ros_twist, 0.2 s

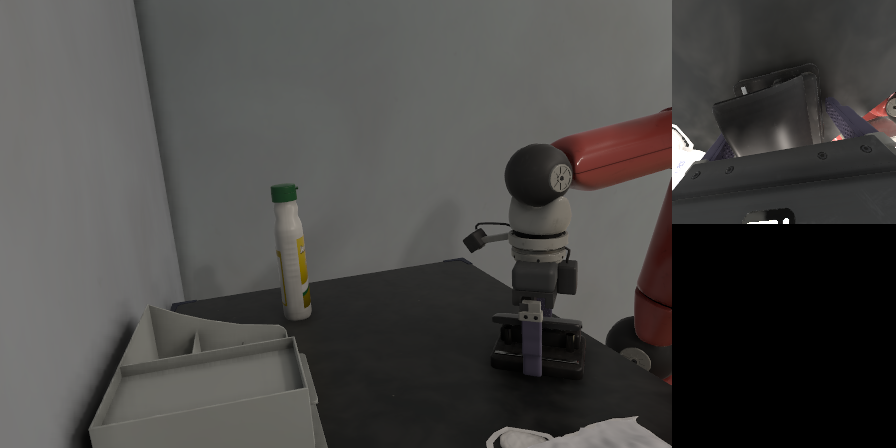R 264 293 19, 0 0 -100, -21 -98 0, 110. Camera 330 961 348, 27 -94 -22, -96 -26 -10

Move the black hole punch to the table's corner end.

twist: {linear: {x: 0.001, y: 0.002, z: -0.005}, angular: {x: 0.00, y: 0.00, z: 0.00}}
gripper: {position: 0.110}
